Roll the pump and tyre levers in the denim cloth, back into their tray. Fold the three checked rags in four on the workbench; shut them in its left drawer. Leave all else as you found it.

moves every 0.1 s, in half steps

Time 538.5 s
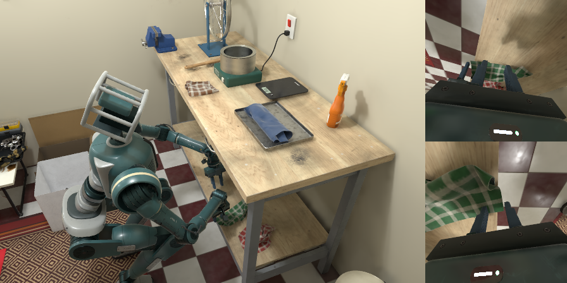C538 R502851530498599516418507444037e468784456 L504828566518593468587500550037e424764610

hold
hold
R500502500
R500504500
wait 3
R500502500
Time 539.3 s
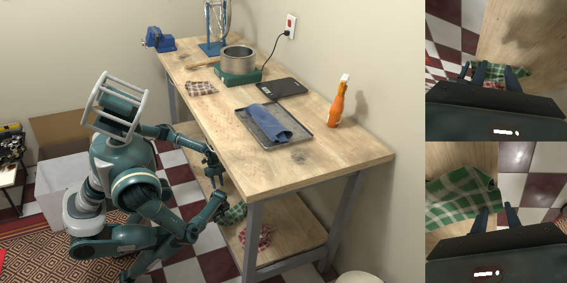C538 R502852530498599516418507444037e468785456 L504828566518593468587500550037e424764610

R500504500
R500504500
hold
hold
R500504500
R500506500
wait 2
R499506499499500501495
hold
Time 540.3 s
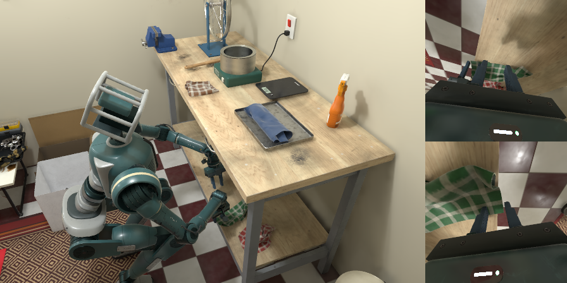C538 R503853530498599516418507444037e468785456 L504827566518593468587500550037e424764610

hold
R497506497499500501495
hold
R497506497499500501495
hold
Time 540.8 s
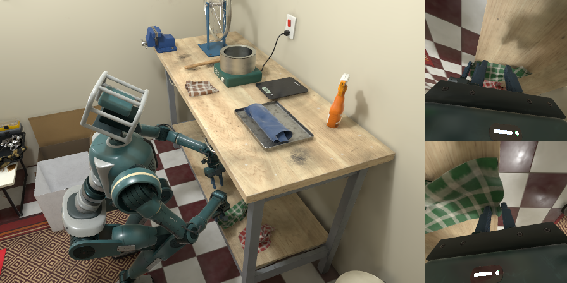C538 R503852530498599516418508444022e468784456 L504827566518593468587500550037e424764610

R497506497499500501495
hold
R497508497499500501495
hold
R496508496499500501496
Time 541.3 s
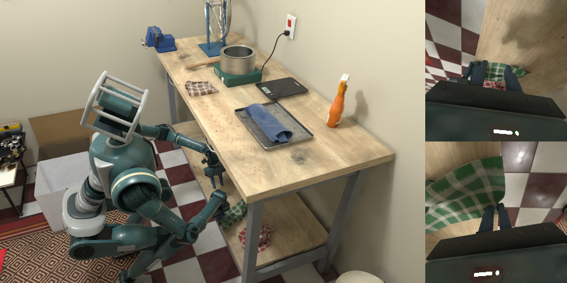C538 R503852530499599516418508444013e468784456 L504827566518593468587500550037e424764610

hold
R496508496499500501497
hold
R497508497499500501497
hold
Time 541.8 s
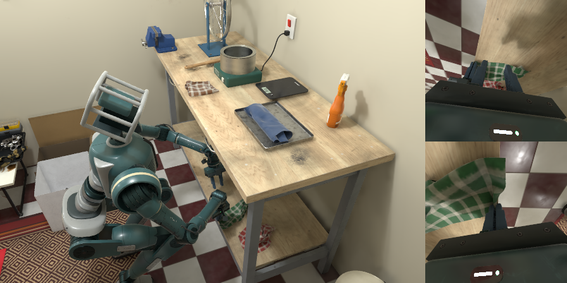C538 R503852530499599516418508444002e468785456 L504827566518593468587500550037e424764610

hold
R497508497500502503505
hold
R497508497499500501500
hold
hold
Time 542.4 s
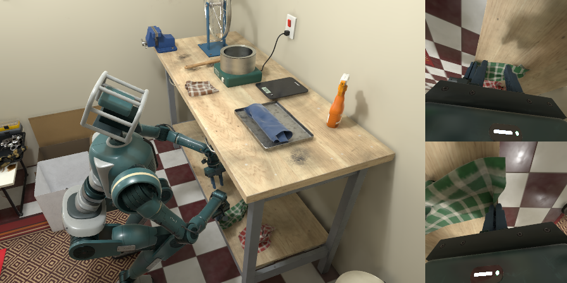C538 R503852530498599516417508444003e468784456 L504827566518593468587500550037e424764610

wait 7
R499504496499496501500
R499498496496492501500
R504488496494488500500
R507476496493482501500
R509470495491476503500
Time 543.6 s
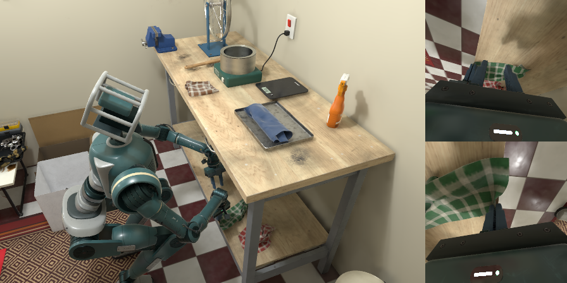C538 R503850529496599512423505436003e471783457 L504827566518593468587500550037e424764610

R509470495490472501500
R511472495493472498500
R511474495494470497500
R509480495496468498500
R509484497497468497500
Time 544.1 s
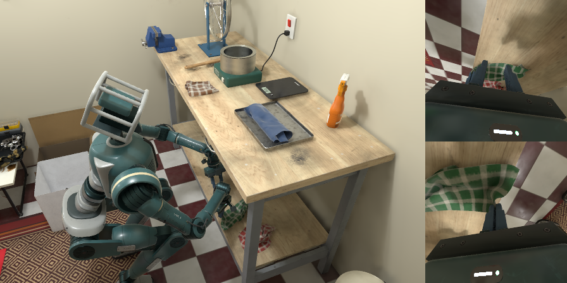C538 R506842527496600504444501417003e476779458 L504827566518593468587500550037e424764610

R509486497499470496500
R510484496502468496500
R510486496502468496500
R510488496500468494500
R510486496500468494500
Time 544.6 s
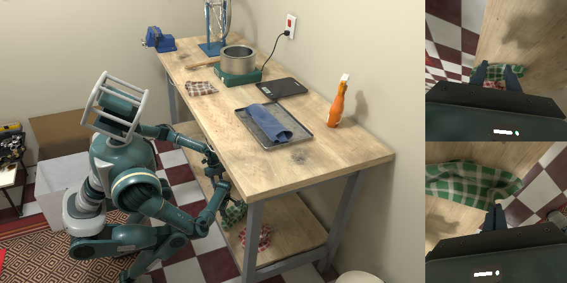C538 R508839527499600503469503405003e480776456 L504827566518593468587500550037e424764610

R510486496499468496500
R510486496499468496500
R510488496500468497500
R510488496502468496500
R509486497500470494500
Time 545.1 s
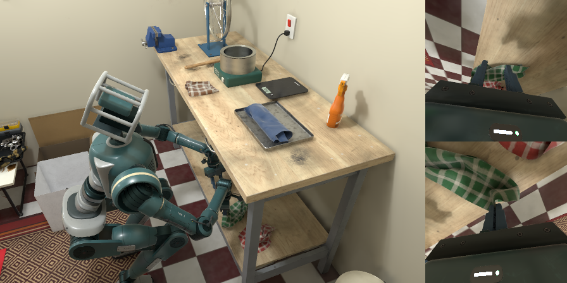C538 R511835525503600503503503400003e483773454 L504828566518593468587500550037e424764610

R511486497500470494500
R511486497499468496500
R510486496500468497500
R510488496500470497500
R506494497500482497500
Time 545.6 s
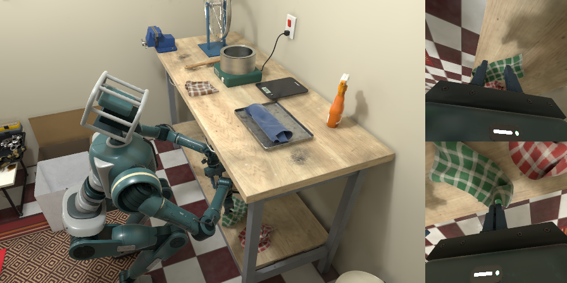C538 R514831524506600504532502405003e486770451 L504827566518593468587500550037e424764610

hold
hold
hold
R504496499500486497500
R510490496500472497500
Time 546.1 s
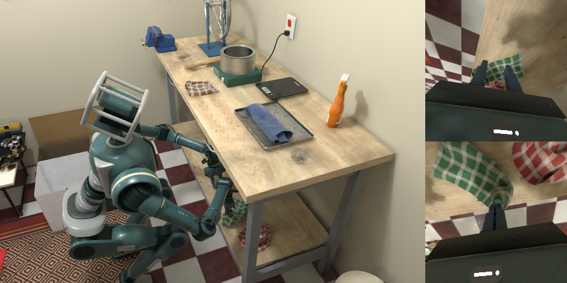C538 R514831524508600504538501408003e487769451 L504828566518593468587500550037e424764610

R511488495502468496500
R511492495504468496500
R507494496506468497500
R507494496506468497500
R509494497507468496500
